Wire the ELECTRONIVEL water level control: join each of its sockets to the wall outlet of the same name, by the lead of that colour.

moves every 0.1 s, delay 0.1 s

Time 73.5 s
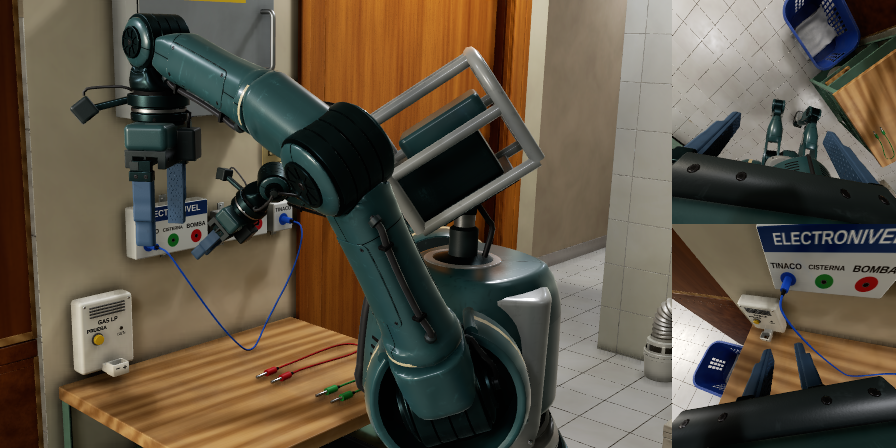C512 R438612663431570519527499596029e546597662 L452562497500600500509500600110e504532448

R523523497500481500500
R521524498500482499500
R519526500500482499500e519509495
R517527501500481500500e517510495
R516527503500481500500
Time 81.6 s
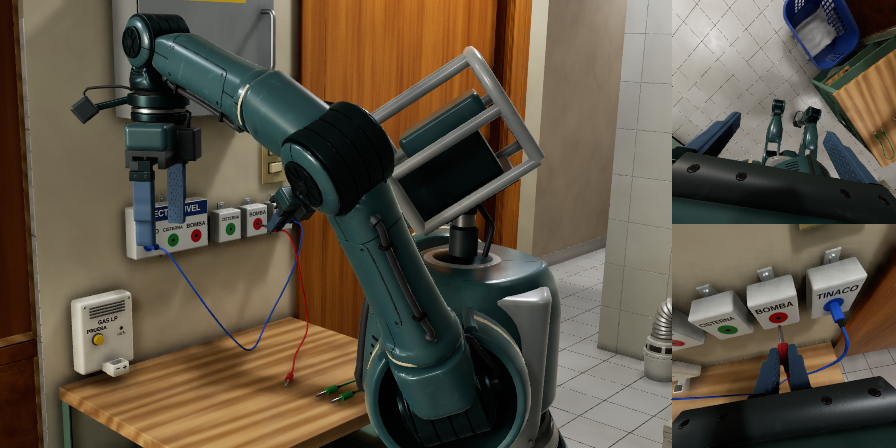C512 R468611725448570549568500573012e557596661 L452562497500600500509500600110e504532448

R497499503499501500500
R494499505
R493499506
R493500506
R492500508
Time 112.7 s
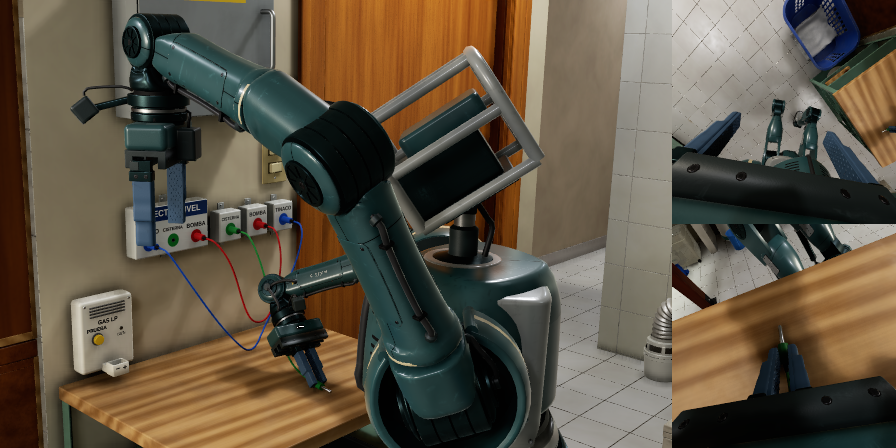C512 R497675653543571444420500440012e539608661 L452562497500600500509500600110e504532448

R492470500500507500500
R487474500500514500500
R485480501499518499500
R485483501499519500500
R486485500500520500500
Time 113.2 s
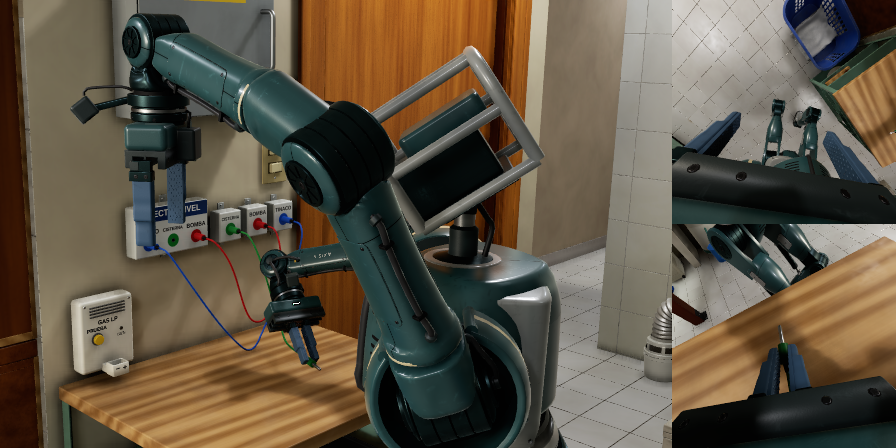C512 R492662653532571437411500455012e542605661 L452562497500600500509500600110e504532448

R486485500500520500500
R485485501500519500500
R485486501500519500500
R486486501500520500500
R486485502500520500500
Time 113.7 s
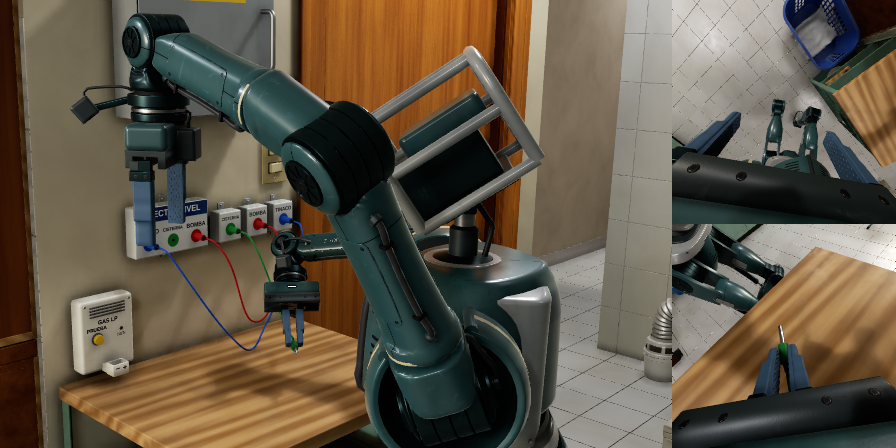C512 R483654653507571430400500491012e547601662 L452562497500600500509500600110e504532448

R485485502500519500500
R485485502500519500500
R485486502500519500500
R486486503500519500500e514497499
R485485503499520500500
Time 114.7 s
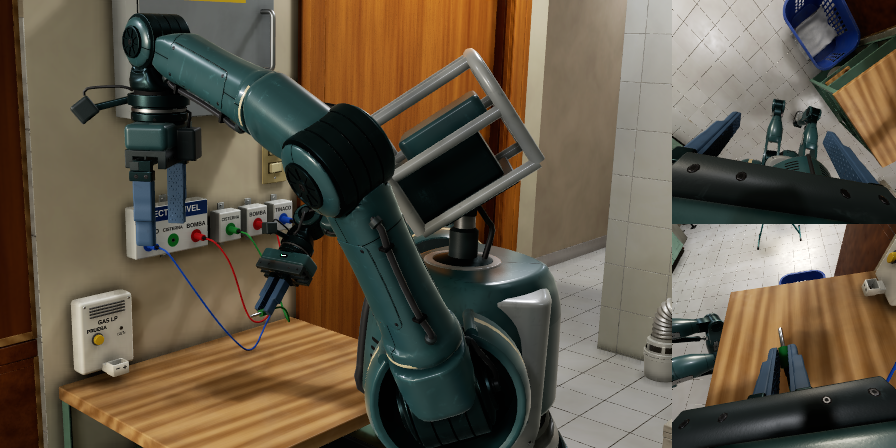C512 R468638656458571443420500560012e560595660 L452562497500600500509500600110e504532448

R486486504500519500500e509499498
R486486505500520500500
R486486505500520500500
R487487506500519500500
R487486507500519500500
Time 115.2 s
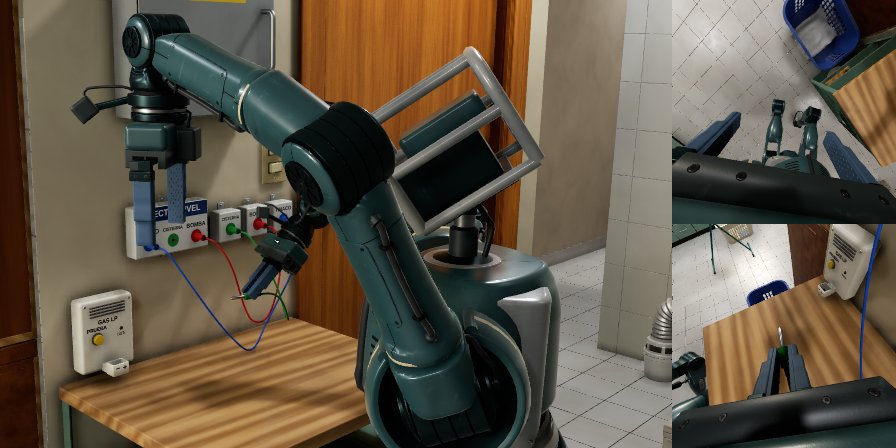C512 R460630658440571462447500585013e565593659 L452562497500600500509500600110e504532448

R487486507500520500500
R486487507500520500500
R486488508500520500500
R486488508500520500500
R487488508500520500500
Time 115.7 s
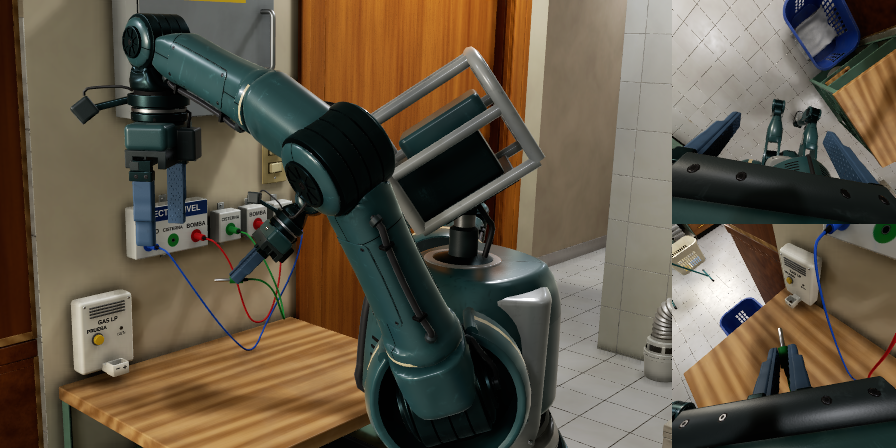C512 R452623662431571486480500598013e564591659 L452562497500600500509500600110e504532448

R487489509499520500500
R487489510499520500500
R487490511500520500500
R487490511500520500500
R487491512500520500500
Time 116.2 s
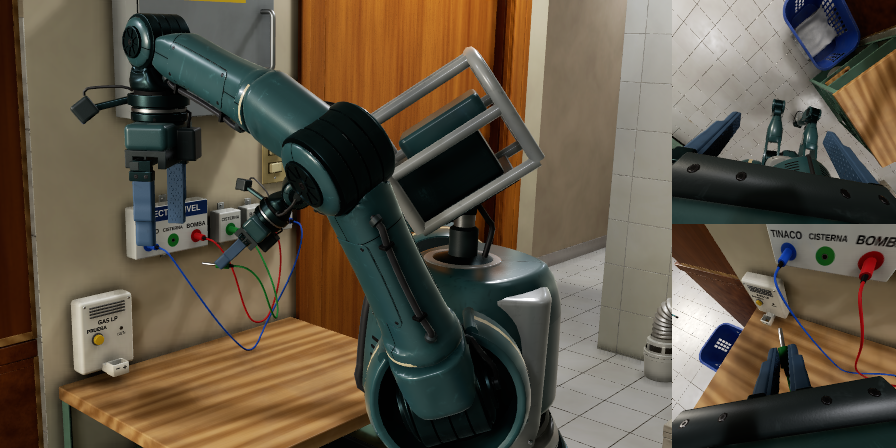C512 R445617666430571512517500599013e557594661 L452562497500600500509500600110e504532448

R487491512500520500500
R487493512500520500500
R488494513500520500500
R486495515500520499500
R484495516500519499500e463509496
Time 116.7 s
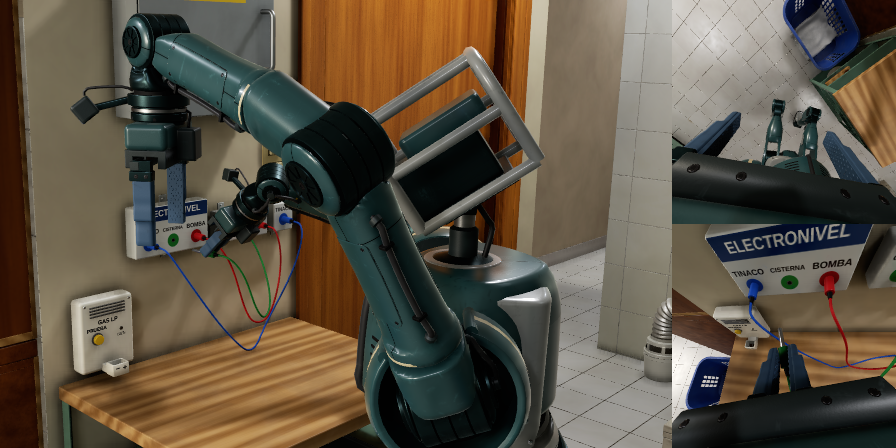C512 R438612672439571536551501586013e540602661 L452562497500600500509500600110e504532448

R481497519500514500500e466506494
R479499521501507500500e472504494
R485502515500502500500
R493500507
hold
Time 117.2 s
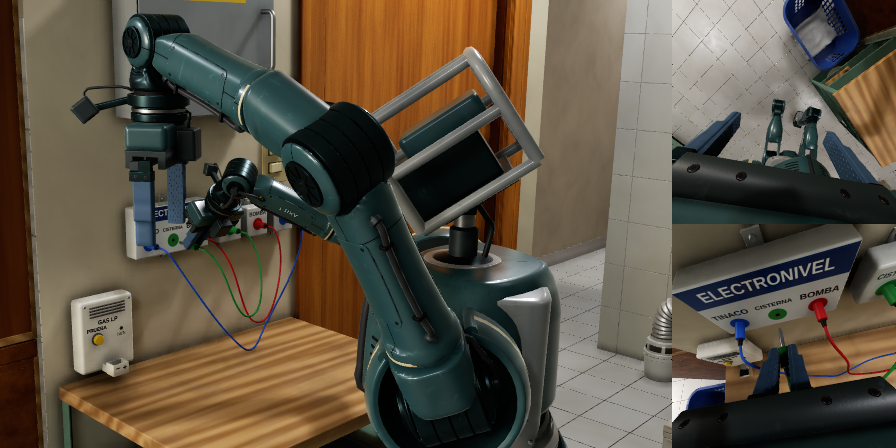C512 R428611682448571548568500573013e524605658 L452562497500600500509500600110e504532448

hold
hold
hold
hold
hold
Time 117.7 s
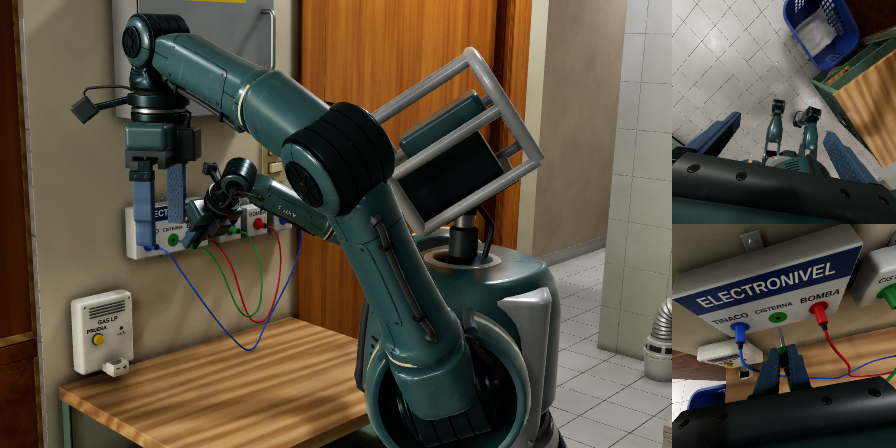C512 R428611682448571548568500573013e524605658 L452562497500600500509500600110e504532448

hold
hold
hold
hold
hold
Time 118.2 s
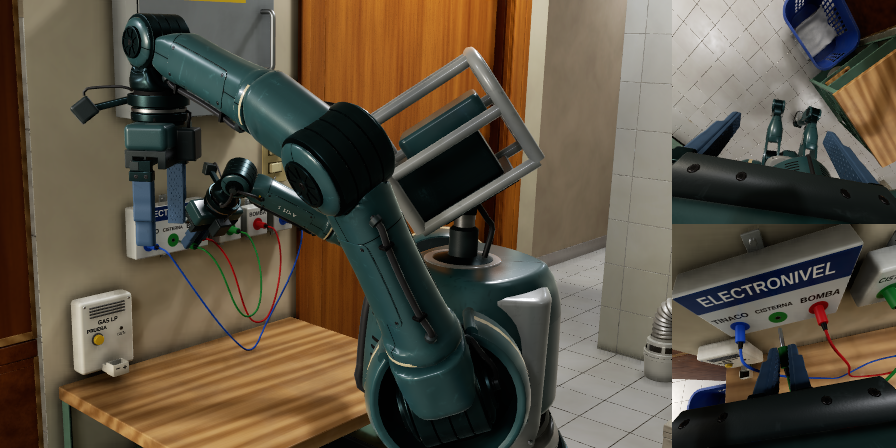C512 R428611682448571548568500573013e524605658 L452562497500600500509500600110e504532448

hold
R499500500
R495500504499501499500
R491499508498501498500
R491499508
R493499507500500499500
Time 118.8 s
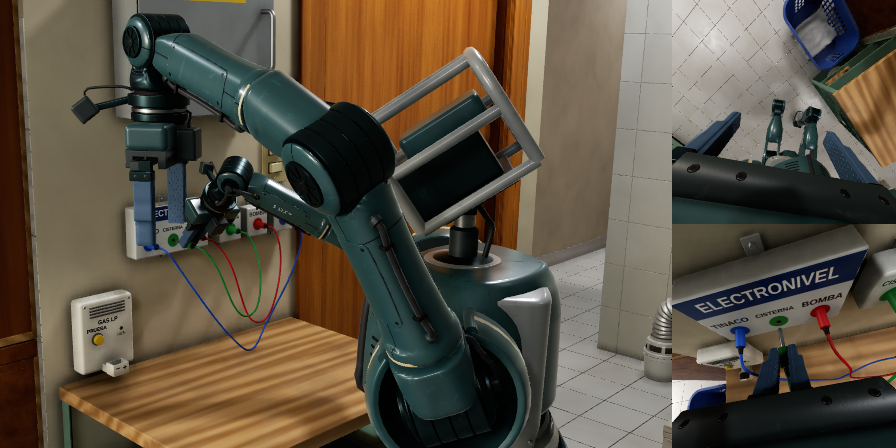C512 R426611684449572547568500573013e520605657 L452562497500600500509500600110e504532448

R492500508
R490500510
R489500511
R488500511
R489500510
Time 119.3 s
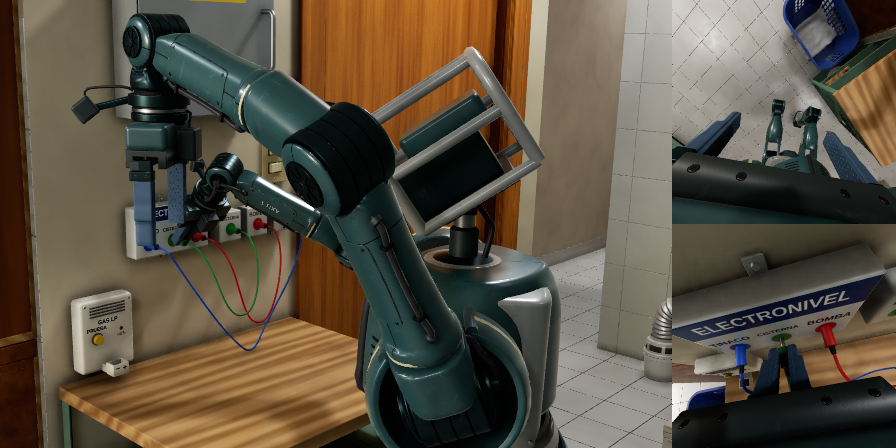C512 R421611688451573547569500573013e515605655 L452562497500600500509500600110e504532448

R488500511501500502500
hold
hold
R497500502
R500500499
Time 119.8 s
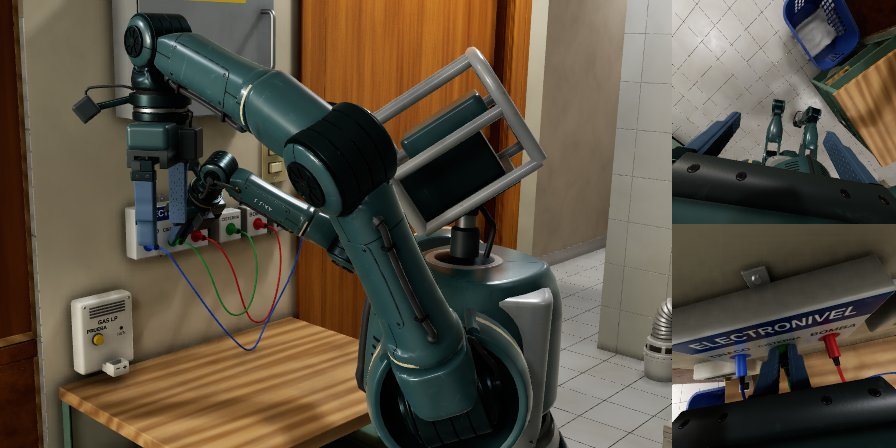C512 R419611690452574546569500573013e512604653 L453562496500600500509500600110e504532448

R501500498
hold
hold
R500499499500500500510
R500499499500500500507
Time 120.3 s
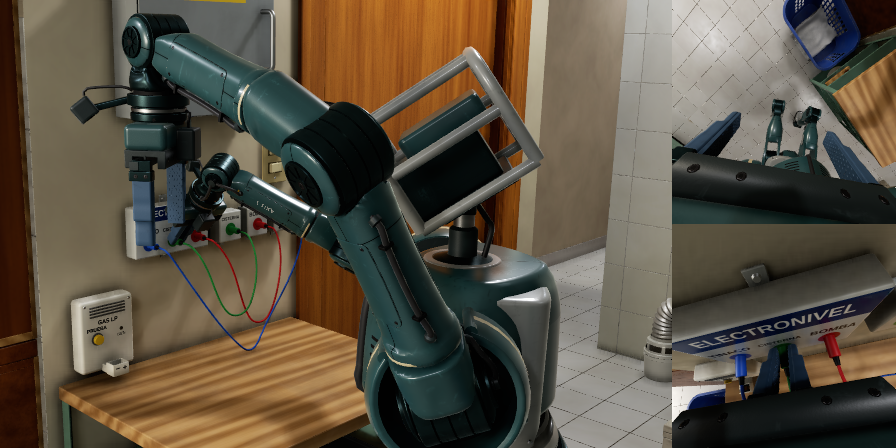C512 R419611690450573547569500573013e513605654 L452562497500600500509500600110e504532448

hold
hold
R502500499
R506500494
R511501489
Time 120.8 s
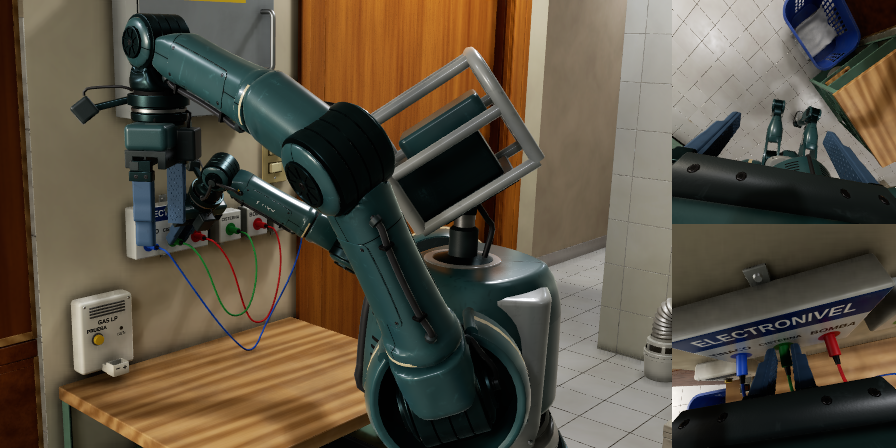C512 R420611690450573547569500573020e513605654 L452562497500600500509500600110e504532448

R511504489
R508507492
R504506495
hold
hold
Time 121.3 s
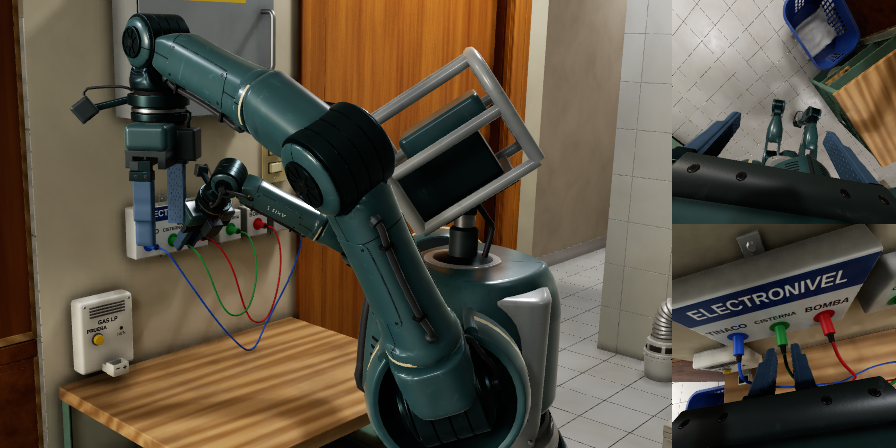C512 R424613685450573547569500573020e519606657 L452562497500600500509500600110e504532448

hold
R500500500499500500488
hold
hold
hold
R499500501
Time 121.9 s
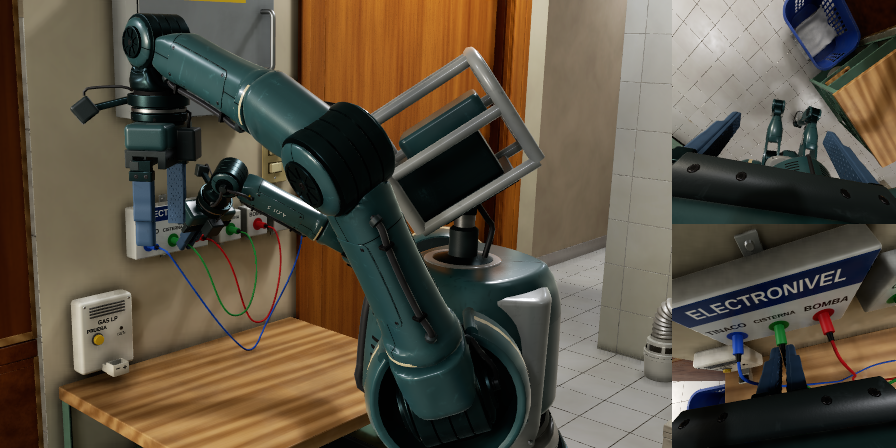C512 R424613685450573547569501573007e519606657 L452562497500600500509500600110e504532448

R497500503
R494500506
R490501509
R490501510
hold
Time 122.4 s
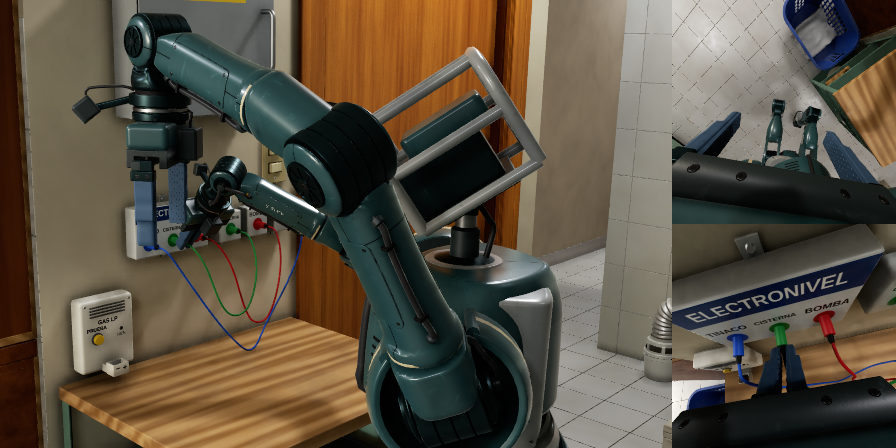C512 R424613686451574546569500573007e517606656 L453562496500600500509500600110e504532448

R492502508
R495502505
R497502503
hold
hold
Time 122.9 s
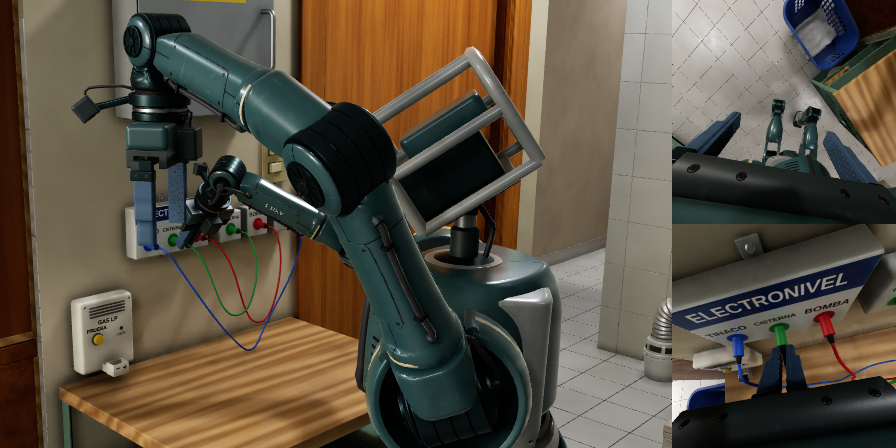C512 R424613686451574546569500573007e517606656 L453562497500600500509500600110e504532448

R496501503501500501521
hold
hold
hold
hold
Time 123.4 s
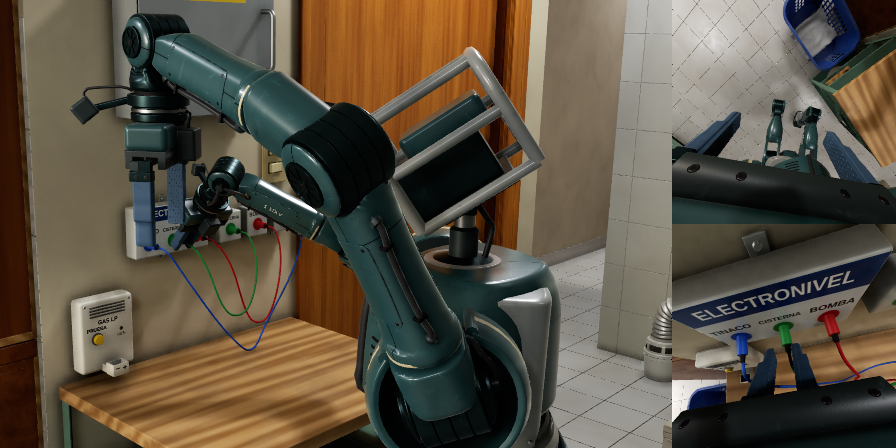C512 R423613685451574546568500573027e517606656 L452562496500600500509500600110e504532448

hold
R501498498
R507492494
R513485488
R520482481
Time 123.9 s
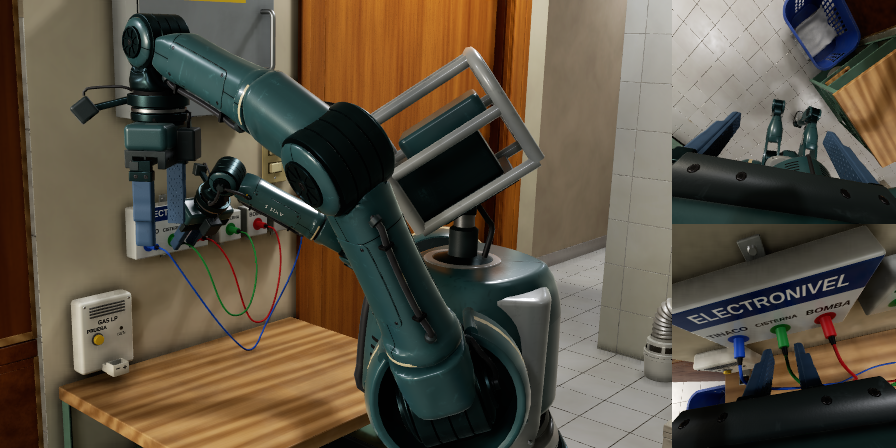C512 R424612685450573547569500573028e518605656 L452562497500600500509500600110e504532448

R525485475
R530488472
R532490470
R532491469
R531492470
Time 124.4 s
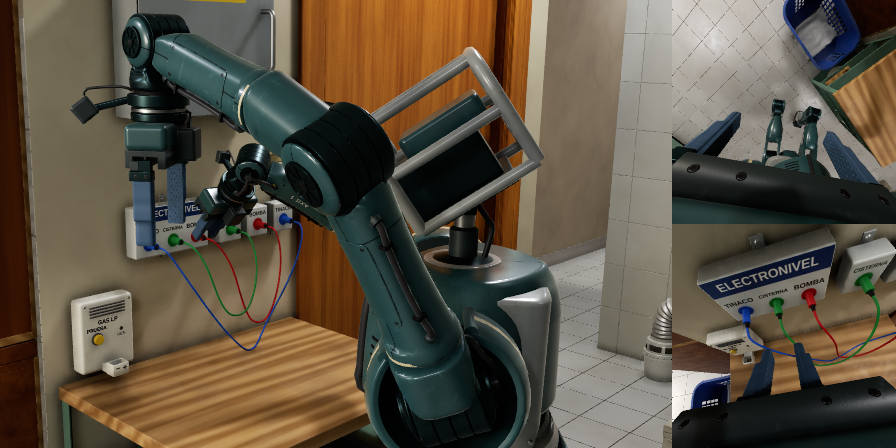C512 R438604672450573547569501573028e528603660 L452562497500600500509500600110e504532448

R526493475500500499500
R520495482
R511497490
R504499497500500500500
R500501499
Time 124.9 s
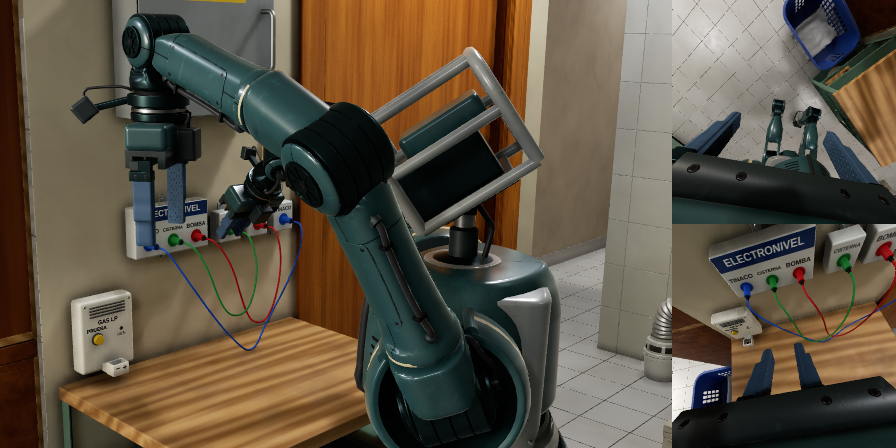C512 R451600661450573547569500573028e535601661 L452562497500600500509500600110e504532448

hold
hold
hold
hold
hold
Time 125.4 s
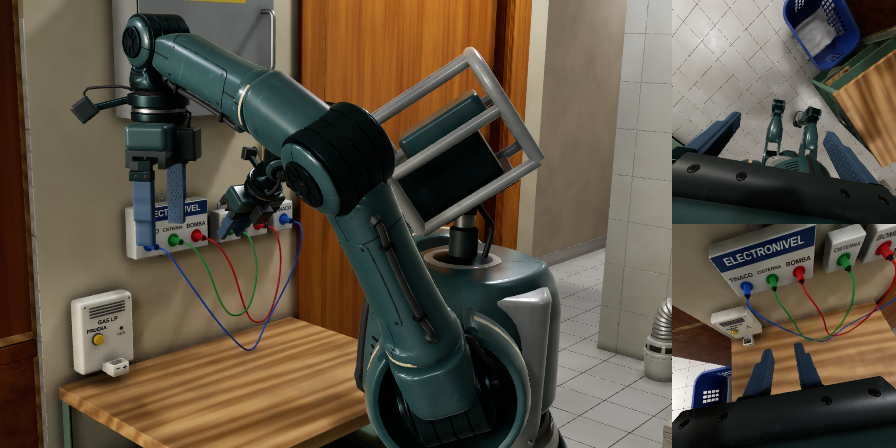C512 R451601661450573547569500573028e535601661 L452562497500600500509500600110e504532448

hold
hold
hold
hold
hold
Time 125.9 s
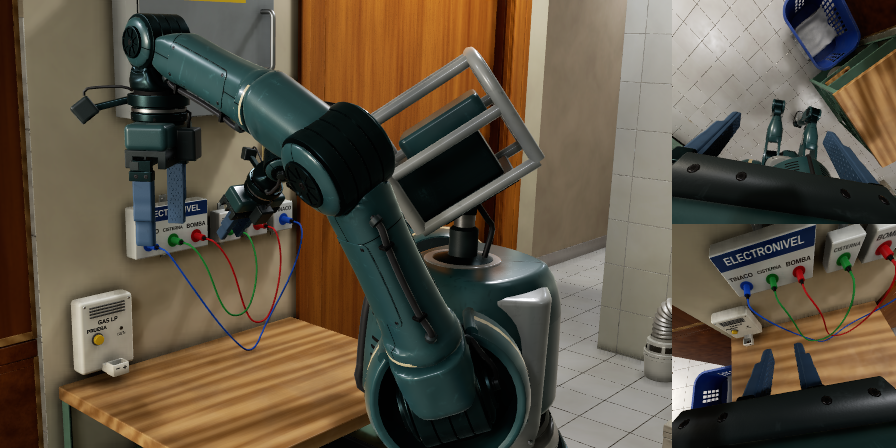C512 R451601661450573547569500573028e535601661 L452562497500600500509500600110e504532448

done
